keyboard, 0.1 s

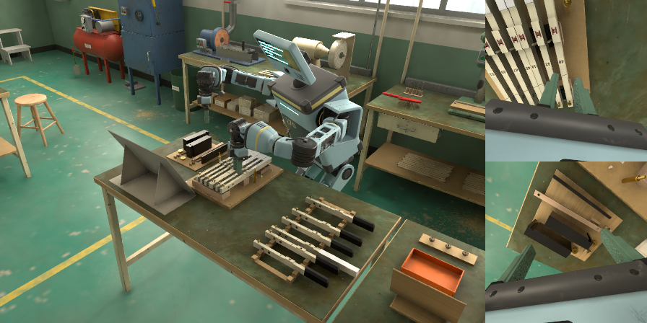R -180 810 1863, 0 100 -1, 10 -1 -99, 110. L -11 895 1468, -1 100 0, 45 0 -89, 26. Base. Camera 1032, 1 50 86, 100 -1 0

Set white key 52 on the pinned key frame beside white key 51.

L> d17 s24 e4
